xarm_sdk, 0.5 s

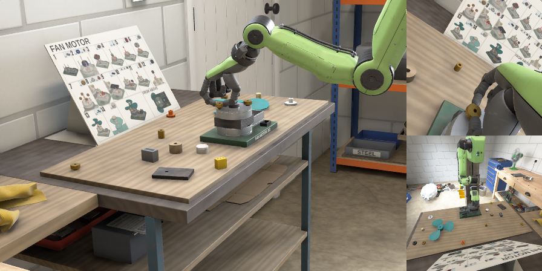R 558 -256 100, 1 0 -100, 95 -33 0, 6, tips 15 33 107, 22 63 109, 6 44 70, -10 42 62. Base. Camera 186 1241 491, 26 -92 -29, -96 -26 -4
arm.set_servo_cartesian([558.0, -255.8, 100.3, 179.7, -0.1, 70.9])
arm.set_gripper_position(55)
arm.move_thumb(14.9, 32.5, 106.9)
arm.move_index(21.6, 63.2, 109.0)
arm.move_middle(6.3, 44.3, 69.7)
arm.move_ring(-10.2, 41.6, 62.0)
base.move(0.0, 0.0, 0.0)

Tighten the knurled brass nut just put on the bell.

arm.set_servo_cartesian([558.7, -255.9, 98.5, 179.8, 0.0, 70.8])
arm.set_gripper_position(105)
arm.move_thumb(19.5, 28.5, 106.8)
arm.move_index(17.6, 67.0, 108.5)
arm.move_middle(6.3, 44.3, 69.0)
arm.move_ring(-10.2, 41.6, 62.1)
base.move(0.1, 0.0, 0.0)
